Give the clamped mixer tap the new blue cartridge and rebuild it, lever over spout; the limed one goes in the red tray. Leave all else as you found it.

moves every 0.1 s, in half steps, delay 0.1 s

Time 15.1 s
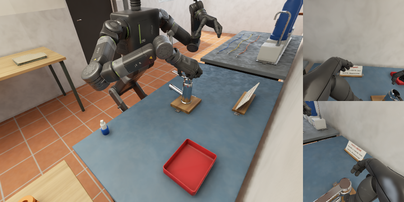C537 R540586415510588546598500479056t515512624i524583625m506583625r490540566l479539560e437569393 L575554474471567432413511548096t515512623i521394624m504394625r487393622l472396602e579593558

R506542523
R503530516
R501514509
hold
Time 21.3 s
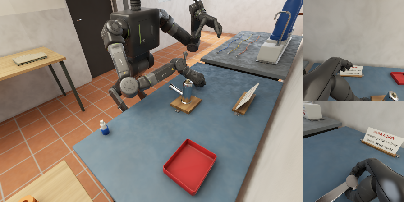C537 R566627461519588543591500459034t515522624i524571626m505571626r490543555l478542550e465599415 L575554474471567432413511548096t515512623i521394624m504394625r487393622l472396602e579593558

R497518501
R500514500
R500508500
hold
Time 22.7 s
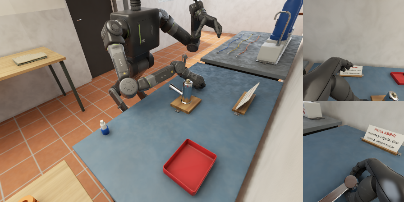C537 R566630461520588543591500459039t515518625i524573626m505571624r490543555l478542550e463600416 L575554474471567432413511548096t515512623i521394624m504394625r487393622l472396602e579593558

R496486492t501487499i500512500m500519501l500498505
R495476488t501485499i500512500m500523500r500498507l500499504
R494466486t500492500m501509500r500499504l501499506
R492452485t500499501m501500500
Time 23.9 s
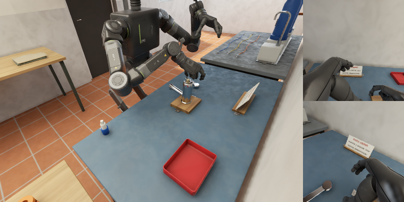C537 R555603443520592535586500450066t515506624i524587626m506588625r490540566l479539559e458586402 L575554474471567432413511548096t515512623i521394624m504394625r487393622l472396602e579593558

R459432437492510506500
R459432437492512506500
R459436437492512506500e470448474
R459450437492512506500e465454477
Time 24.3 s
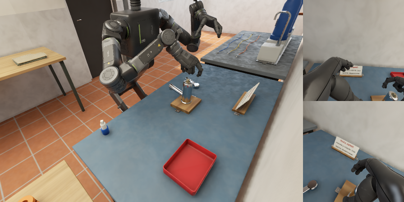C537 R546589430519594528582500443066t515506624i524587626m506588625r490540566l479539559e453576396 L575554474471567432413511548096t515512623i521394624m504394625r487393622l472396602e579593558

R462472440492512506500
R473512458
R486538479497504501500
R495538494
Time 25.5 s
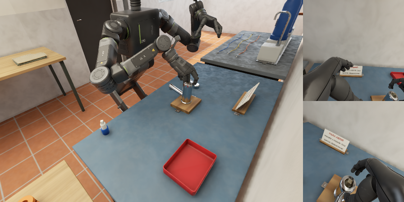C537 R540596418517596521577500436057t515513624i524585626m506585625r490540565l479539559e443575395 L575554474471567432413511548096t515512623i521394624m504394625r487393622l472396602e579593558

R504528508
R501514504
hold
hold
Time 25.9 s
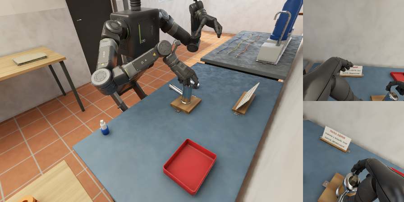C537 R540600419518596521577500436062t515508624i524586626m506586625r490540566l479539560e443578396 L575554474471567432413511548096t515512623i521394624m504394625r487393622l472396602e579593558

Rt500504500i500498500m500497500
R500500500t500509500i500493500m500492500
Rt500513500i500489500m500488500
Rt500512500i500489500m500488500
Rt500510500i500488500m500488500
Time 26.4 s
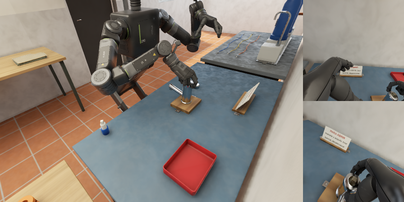C537 R541601419518596521577500436046t515517624i524578626m506577626r490540566l479539560e443578396 L575554474471567432413511548096t515512623i521394624m504394625r487393622l472396602e579593558

Rt501507499i500496499m500495498
Rt502528493i498486497m500486495r500500497l500500498
Rt505547481i497478493m499478490
R499496502t506551476i497474492m499474489r500500497l501500497
R499494502t507552475i497471491m499472488r500500497l501501497
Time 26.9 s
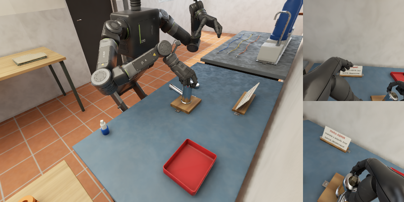C537 R541601419517596521577500436042t515519624i524575626m506575625r490541564l478539558e443578396 L575554474471567432413511548096t515512623i521394624m504394625r487393622l472396602e579593558

R500492500r500500497
R500490500m499471488r500500497l500500498
R500488500r500500497l500500498
R499486502
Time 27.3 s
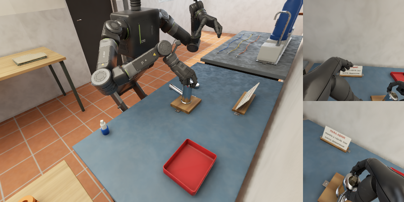C537 R540600419517596521577500437041t514520624i524575626m506575625r490540561l479540555e443578396 L575554474471567432413511548096t515512623i521394624m504394625r487393622l472396602e579593558

R500484500r500501497l500501498
R500482500
R497494501l500501498
R499496502r499501498l500501498
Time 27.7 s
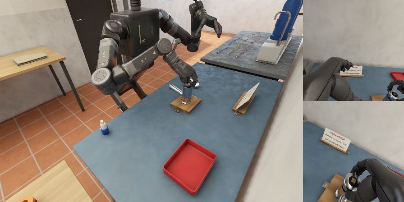C537 R541598419518596521577499436040t515520625i524575626m505575625r490541558l479541553e443577396 L575554474471567432413511548096t515512623i521394624m504394625r487393622l472396602e579593558

R500494500
R500494500
hold
hold
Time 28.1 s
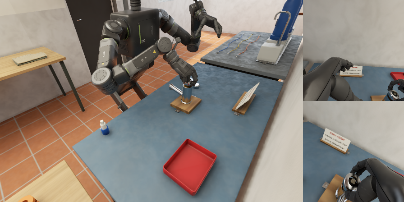C537 R541597419518596521577500436040t515520625i524575626m505575625r490542556l478542551e444577396 L575554474471567432413511548096t515512623i521394624m504394625r487393622l472396602e579593558

hold
R497484501t504546481i498474493m501476491r500502500
R497466501t503539486i498478495m501479493r500502499
R497444497t502531491i498482496m501483495
R492440493t501525493i498485497m500486496
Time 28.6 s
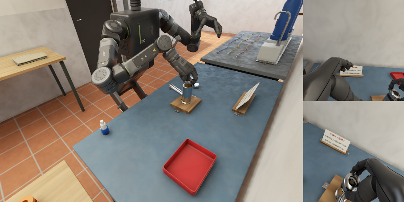C537 R540594419518596521577500436041t515519625i525575626m506575626r490543556l478542551e445575395 L575554474471567432413511548096t515512623i521394624m504394625r487393622l472396602e579593558

R473464473500510500500t501521495i498488498m500488497e474472490
R451504455500520500500t501525493i498486497m500486496
R440542444500524500500t502531491i498483496m499484495
R440562444500522500500t502533490i498483496m499483494
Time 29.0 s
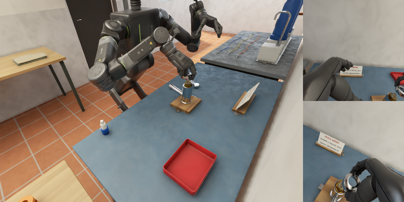C537 R536587414519596520573500431042t515518624i524575626m507575626r490544555l478542551e440571393 L575554474471567432413511548096t515512623i521394624m504394625r487393622l472396602e579593558

R442572444500520500500t503533490
R441572446500520500500
R441572446500522500500
R443570447500522500500
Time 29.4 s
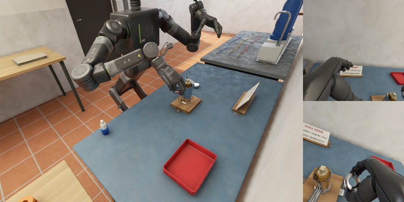C537 R525599404522596517563500423041t514518624i524575626m506575625r490544555l478542551e422570396 L575554474471567432413511548096t515512623i521394624m504394625r487393622l472396602e579593558

R448574450500522500500
R457576457499518502500
R471574472499512502500
R484566485
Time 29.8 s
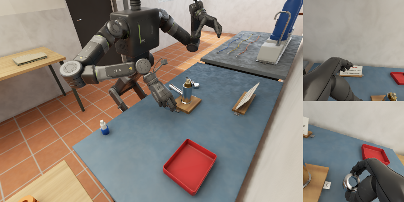C537 R513616393524596514550500413041t514518624i524575626m506575625r490544555l478542551e410568400 L575554474471567432413511548096t515512623i521394624m504394625r487393622l472396602e579593558

R495540496
hold
hold
R499500502
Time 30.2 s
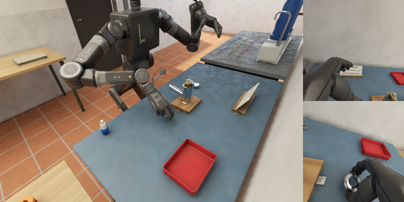C537 R511625390524596513548500412041t514518624i524575626m506575625r490544555l478542551e409570401 L575554474471567432413511548096t515512623i521394624m504394625r487393622l472396602e579593558

hold
R500506500
R502514501e503502499
R502520501e503502499
R502520501
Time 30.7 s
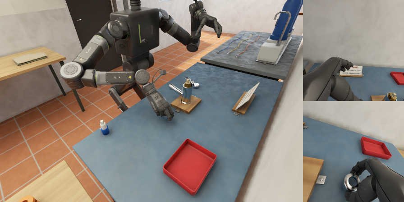C537 R511627391524596513548500412041t514518624i524575626m506575625r490544555l478542551e409570401 L575554474471567432413511548096t515512623i521394624m504394625r487393622l472396602e579593558

R500518500
R499518502
R500512500
hold
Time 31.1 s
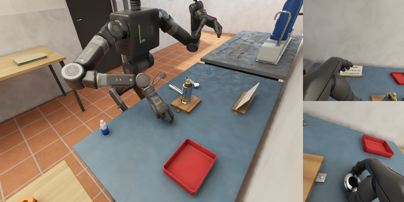C537 R511630390524596513548500412041t514518624i524575626m506575625r490544555l478542551e409572401 L575554474471567432413511548096t515512623i521394624m504394625r487393622l472396602e579593558

hold
Rt503525494i498487497m500488497
Rt501509499i499496499m500496499
Rt500499500i500501500m500501500
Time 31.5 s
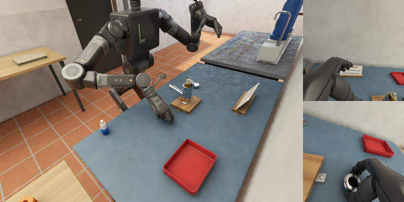C537 R511631390524596512548499412041t515518624i524574625m506574625r490544555l478542551e409572401 L575554474471567432413511548096t515512623i521394624m504394625r487393622l472396602e579593558

Rt499499500i500502500
Rt499499499i500502500m500502500
R500500500t500499500i500503500m500503501
R500488500t500496500i500505500m500507501r500499501l500499501
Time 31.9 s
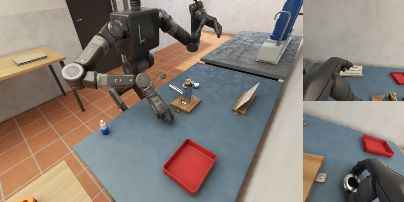C537 R511631390524596512548499412046t515514624i524576625m506575624r490544555l478542551e409572401 L575554474471567432413511548096t515512623i521394624m504394625r487393622l472396602e579593558

R500468500t500491500i500510500m500515501r500497503
R499442502t500493500i500508500m500511500r500499505l501498505
R503424505t500496500m500505500r500497505l501499504
R510418509499508502500i500501500m500499500r500499506l501498504
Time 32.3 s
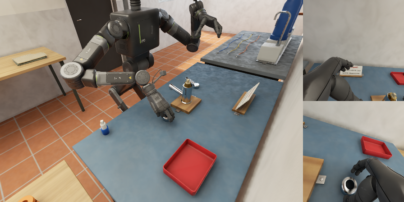C537 R511627390524596513547500412060t515509624i524583625m506585625r490541557l478541552e409569401 L575554474471567432413511548096t515512623i521394624m504394625r487393622l472396602e579593558

R516422515501518504500t500501500r500499505l501498503
R524438524502528507500l501499503
R529452528502534507500r500500502
R532460531501536509500r500500502
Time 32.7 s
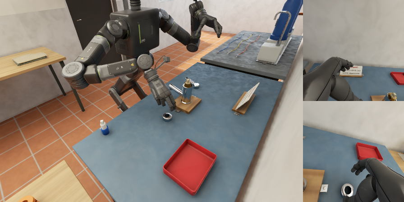C537 R513611393523597511540501408064t515507624i524586625m506586625r490540564l479538557e415570398 L575554474471567432413511548096t515512623i521394624m504394625r487393622l472396602e579593558

R532460533501538511500l500501501
R532460533501538511500e618520491
R534462533501536509500e610484484
R530466530501530509500l500500501e591428470
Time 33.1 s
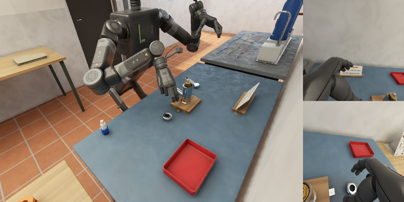C537 R519602399520598506515504401064t515507624i524586625m506586625r490540566l479539559e437578396 L575554474471567432413511548096t515512623i521394624m504394625r487393622l472396602e579593558

R526470525502528507500e573388466
R521472521502528507500e567374475
R526466525502532507500e575372488
R529462528501534509500e583376503
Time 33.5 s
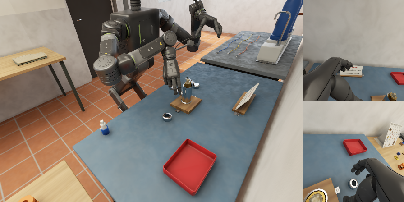C537 R526595405515599503490505401064t515507624i524586625m506586625r490540566l479539560e453559391 L575554474471567432413511548096t515512623i521394624m504394625r487393622l472396602e579593558

R530458530501536511500e585386516
R530458530501538511500e582398527
R530460530501538509500e572414533
R530460530501536509500e567422540 Le501502496
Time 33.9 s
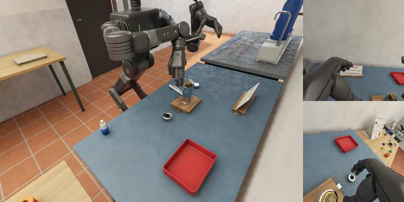C537 R531588410509600500465503406064t515507624i524586625m506586625r490540566l479539560e470536393 L575554474471567432413511548096t515512623i521394624m504394625r487393622l472396602e579593558

R530460530503536509500e562430544
R530466530501536509500e560440548
R527488527502534507500e554466542
R520514523502528507500e546484535
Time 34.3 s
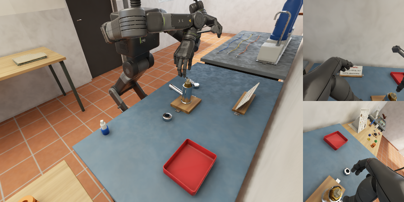C537 R538580416503600500442501419064t515507624i524586625m506586625r490540566l479539560e483521402 L575554474471567432413511548096t515512623i521394624m504394625r487393622l472396602e579593558

R513540512501516503500e532494525
R505552506e518494516
R499536502500500500500e510494509
hold
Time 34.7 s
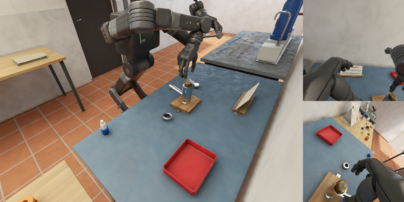C537 R541587420500600500432500427064t515507624i524586625m506586625r490540566l479539560e490519407 L575554474471567432413511548096t515512623i521394624m504394625r487393622l472396602e579593558

hold
hold
R500520500t500501500i500499500m500499500e503500503
R500538500t500505500i500495500m500495500e512498510
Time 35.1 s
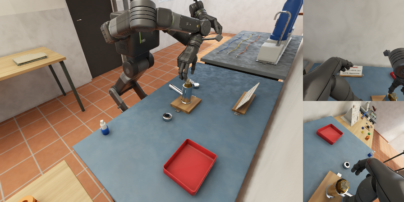C537 R541588420500600500432500427064t515507624i524586625m506586625r490540566l479539560e491518408 L575554474471567432413511548096t515512623i521394624m504394625r487393622l472396602e578593558

R498546499e513496512
R498538499500498500500t500505500i500495500m500495500e512490514
R497532501t500504500i500495500m500495500e510498509
R499524502t500504500
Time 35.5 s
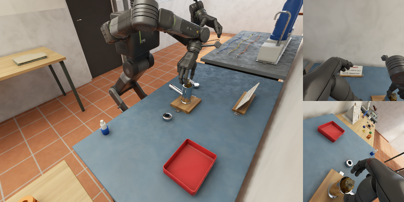C537 R541596420500600500432500427054t515512624i524581625m506581625r490540566l479539560e493518410 L575554474471567432413511548096t515512623i521394624m504394625r487393622l472396602e579593558

R498516499i500498500m500499500
Rt501513498i499494499m500494498r500500498l500500498
Rt500501500i500499500m500499500r500500499l501500500
hold
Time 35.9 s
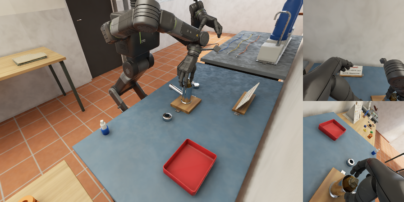C537 R541600419500600500433500426045t515517624i524577625m506577625r490540566l479539560e494519411 L575554474471567432413511548096t515512623i521394624m504394625r487393622l472396602e579593558

Rr500500501l500500501
Rt500504500i500495500m500496500
Rt500505500i500495500
Rt500505500i500495500m500495500
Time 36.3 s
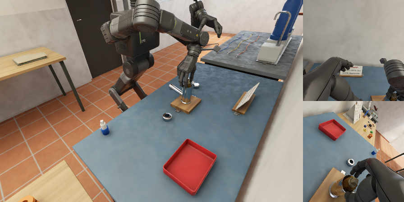C537 R541600420500600500433500426045t515517624i524576625m506577625r490540566l479539560e494519411 L575554474471567432413511548096t515512623i521394624m504394625r487393622l472396602e579593558

Rt500504500i500495500m500495500
Rt500504500i500495500m500496500
Rt500504500i500495500m500495500
Rt500504500i500500499m500495500
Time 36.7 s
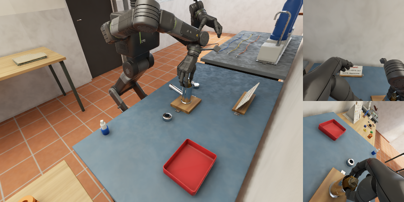C537 R541600420500600500433500426031t515523624i524569625m506569625r490540566l478539560e494519411 L575554474471567432413511548096t515512623i521394624m504394625r487393622l472396602e579593558

Rt500506499i500496499m500498499
Rt501520494i499490497m500492496r500500498l501500498
R499500502t503532488i498483495m500486493r500500497
R499500502500496500500t504535486i497482494m499484493l501501497
R500498500500486500500i497481494m499483493r500500497
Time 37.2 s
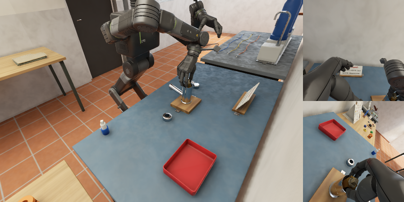C537 R541600420500600500432500426026t515526624i524568625m506568625r490540565l479539558e494519411 L575554474471567432413511548096t515512623i521394624m504394625r487393622l472396602e579593558

R498498499500476500500r500500497l501500497
R498498499500468500500i498480494r500500497l500500498
R497498501500464500500r500500497l500500498
R499498502500462500500t503534486r500500497l500500498
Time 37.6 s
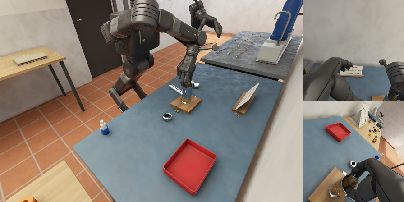C537 R541600420500600500444500417026t516527624i523568625m505567624r490540561l479540555e493518410 L575554474471567432413511548096t515512623i521394624m504394625r487393622l472396602e579593558

R500498500500462500500
R500498500501460498500t502534486r500501498l500501498
R499498502501460498500e480484492
R499498502500462500500
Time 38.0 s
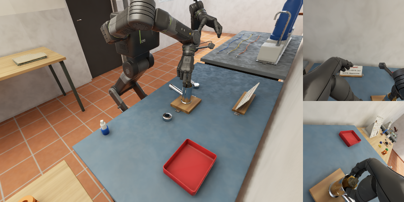C537 R541600420500600500469500405026t515527624i524568625m505567625r490540558l479540553e490516408 L575554474471567432413511548096t515512623i521394624m504394625r487393622l472396602e579593558

R499498502500462500500r500501499l500501499
R499500502500460500500
R499500502500468500500
Rr499501499l500501499
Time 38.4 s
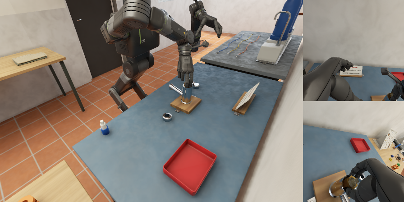C537 R541600419500600500496500400026t515527624i524568625m505567625r490541557l478541552e485514406 L575554474471567432413511548096t515512623i521394624m504394625r487393622l472396602e579593558

hold
hold
R499498502500470500500t503531488i498482494m500485494r500501499
R499498502500438500500t503529489i498483495e456486480
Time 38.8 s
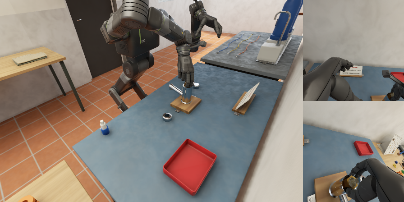C537 R541600419500600500503500400026t515527624i524568625m505567625r490542556l478542551e484513406 L575554474471567432413511548096t515512623i521394624m504394625r487393622l472396602e579593558

R499498502502414501500t503527490i498484495m500486495
R499498502502402501500m500487495e412514454
R499498504501392498500t503525491e393534446
R499498504501392498500i498485495e393544452
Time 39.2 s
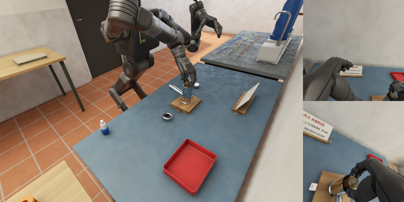C537 R541600419499600500554500416026t514527624i524568625m506568625r490543556l478542551e472513399 L575554474471567432413511548096t515512623i521394624m504394625r487393622l472396602e579593558

R497498503500396500500t503524492i498485496
R497498503500404500500
R497498503503418499500m500487495
R497498503503434499500i498485496e480480504
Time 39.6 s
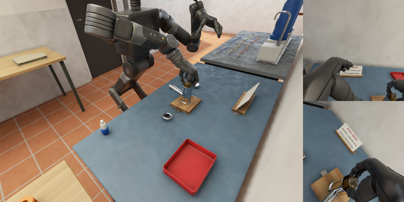C537 R541600419499600499596500473026t514527624i524568625m506568625r490543556l478542551e454518392 L575554474471567432413511548096t515512623i521394624m504394625r487393622l472396602e579593558

R497498503502444501500
R499498504500448500500e494504498
R499498504500448500500e484546485
R497498503502444501500e480578477
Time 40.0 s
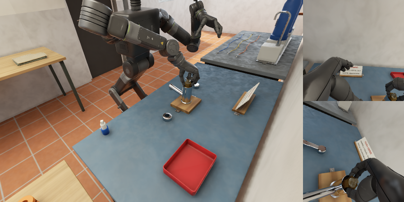C537 R541600419500600499599500515026t514526624i524567625m506568625r490543556l478542551e451516393 L576554474471567432413511548096t515512623i521394624m504394625r487393622l472396602e579593558

R497498503502442501500e486586479
R497498503502440501500e500586485
R497498503499424502500e519584491 Le501498503
R497498501499406502500
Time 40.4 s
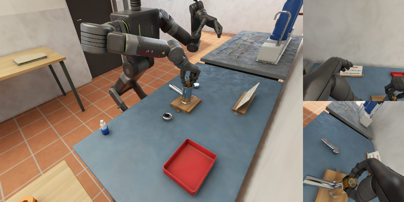C537 R541600419501600499587500548026t514526624i524567626m506568625r490543556l478542551e449532389 L575554474471567432413511548096t515512623i521394624m504394625r487393622l472396602e579593557

R497498501502394501500
R495498503502392501500t504524492i498486496m499488496e583524515
R497498503500388500500
R497496501497390501500
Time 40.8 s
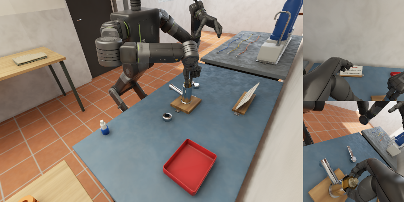C537 R541600419500600500532500595026t514526624i524567626m506568625r490543556l478542551e461543390 L575554474471567432413511548096t515512623i521394624m504394625r487393622l472396602e579593558

R497498501499402502500e586498533
R496498501499418502500e570484530
R496496501500448500500
hold
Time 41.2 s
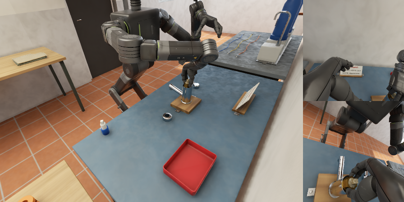C537 R541600420500600501464499593026t515526624i523567626m505567625r490543556l478542551e478543396 L576554474471567432413511548096t515512623i521394624m504394625r487393622l472396602e579593558

hold
hold
hold
Rt502514496i499493498m500494498
R496498501498502499500t500501500i500499500m500499500
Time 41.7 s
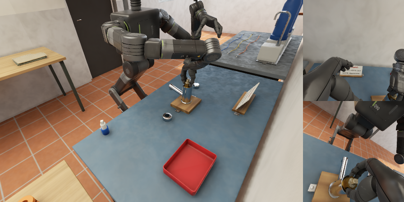C537 R541599420500600501455499589026t515526624i523567626m505567625r490543556l478542551e481542397 L576554474471567432413511548096t515512623i521394624m504394625r487393622l472396602e579593558

Rt500499500i500501500m500501500
Rt500499500i500502500m500502500
R498498499500508500500t500499500i500503500m500503500
R500498500500518500500t501498500i500503500m500503500
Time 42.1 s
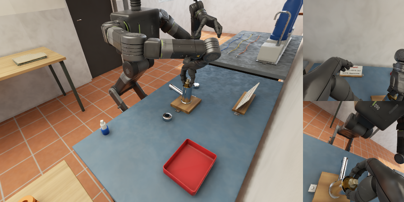C537 R541599420500600500456500590030t515523625i523568626m505568625r490543556l478542551e480542397 L575554474471567432413511548096t515512623i521394624m504394625r487393622l472396602e579593558

R500500500500540500500t501493500i500507500m500507500r500498502l500499501
R498500499500564500500t500493500i500508500m501508500r500498506l501498505e444496476
R498500499500588500500r500499505l501497505
R498498499500604500500r500499503l500499504
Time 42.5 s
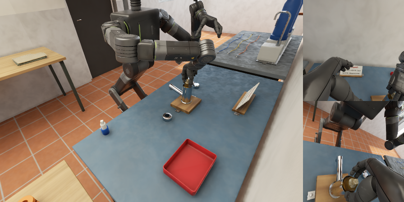C537 R541599420500600500488500599045t515517625i523576626m506576625r490541559l478541554e474542394 L575554474471567432413511548096t515512623i521394624m504394625r487393622l472396602e579593558

R497498501501612498500r500500505l500500502e401488474
R497498501501610498500l500500502
R499498502501600498500r500500504e426468490
R499498502501588498500r500500502l500500502e444450497
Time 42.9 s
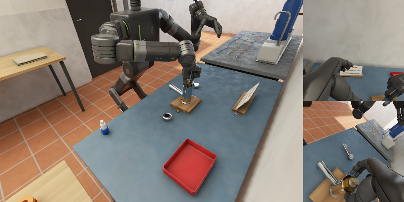C537 R541600419499600500560501580048t515515624i523578626m506578625r490540565l478540557e456539389 L575554474471567432413511548096t515512623i521394624m504394625r487393622l472396602e579593558

R499498502501580498500
R499496502501574498500l501500501
R497502501502566501500
R499498502502564501500e497478503
